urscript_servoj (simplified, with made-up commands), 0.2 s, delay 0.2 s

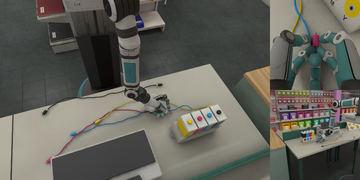R joints -19 86 87 -55 -45 152, 552 320 14, 28 70 -65, 35 -71 -61, 24, tips 0 -28 146, 27 -9 146, 6 8 145, 13 -17 93, -6 -4 144. Torso joints 940. Camera 920 45 897, -51 13 -85, 19 98 4
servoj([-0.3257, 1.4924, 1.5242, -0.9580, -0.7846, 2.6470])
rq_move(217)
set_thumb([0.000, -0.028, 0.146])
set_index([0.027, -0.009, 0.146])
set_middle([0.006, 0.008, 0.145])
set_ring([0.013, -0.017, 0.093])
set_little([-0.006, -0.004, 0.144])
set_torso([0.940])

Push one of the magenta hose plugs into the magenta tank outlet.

servoj([-0.3527, 1.4148, 1.6160, -0.8630, -0.7841, 2.6243])
rq_move(241)
set_index([0.027, -0.009, 0.147])
set_middle([-0.003, 0.000, 0.138])
set_little([0.002, 0.004, 0.138])
